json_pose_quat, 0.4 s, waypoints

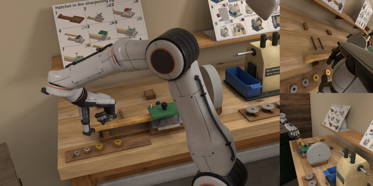R 463 -351 90, -2 -1 -100, -47 -88 2, 26, tips 22 32 157, 24 96 156, 9 62 106, -14 57 94, -30 55 84. Base. Camera 142 664 743, 13 -88 -45, -99 -10 -10
{"arm": {"position": [0.463, -0.351, 0.090], "rotation": [0.008, 0.970, -0.244, -0.009], "gripper": 0.026, "thumb": [0.022, 0.032, 0.157], "index": [0.024, 0.096, 0.156], "middle": [0.009, 0.062, 0.106], "ring": [-0.014, 0.057, 0.094], "little": [-0.030, 0.055, 0.084]}, "base": [0.000, 0.000, 0.000]}

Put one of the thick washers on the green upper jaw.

{"arm": {"position": [0.513, -0.318, 0.061], "rotation": [0.004, 0.972, -0.235, -0.005], "gripper": 0.021, "thumb": [0.024, 0.036, 0.155], "index": [0.024, 0.094, 0.156], "ring": [-0.014, 0.057, 0.093]}}
